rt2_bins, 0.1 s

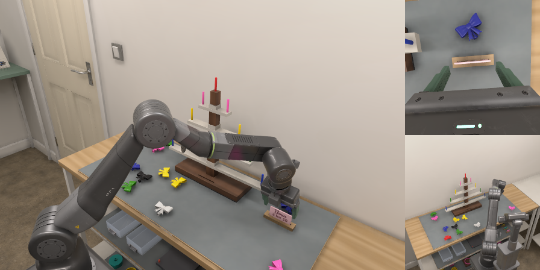R 606 -432 85, 34 1 -94, 1 -100 0, 91. Base. Camera -161 -703 773, 69 55 -48, 63 -78 2

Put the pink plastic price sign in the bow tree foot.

0 131 128 121 128 128 128 43 128 128 128
